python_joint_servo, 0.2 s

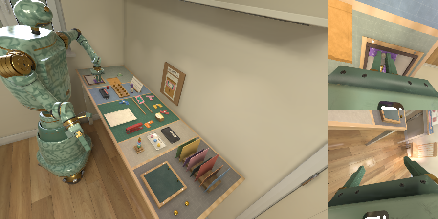R joints 25 -9 42 126 135 101 63, 436 -502 145, 56 -49 -67, 31 -63 72, 110. L joints 82 95 -117 129 81 -68 4, 256 411 21, 0 -1 -100, -84 -54 1, 13. Torso joints 327. Base. Camera 671 -995 777, 17 79 -59, 98 -9 15
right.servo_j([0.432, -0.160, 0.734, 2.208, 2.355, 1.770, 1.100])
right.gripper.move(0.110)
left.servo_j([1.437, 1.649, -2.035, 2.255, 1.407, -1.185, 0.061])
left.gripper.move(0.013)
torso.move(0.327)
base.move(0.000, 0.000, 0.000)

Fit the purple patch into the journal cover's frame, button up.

left.servo_j([1.434, 1.641, -2.037, 2.247, 1.404, -1.179, 0.061])
left.gripper.move(0.000)
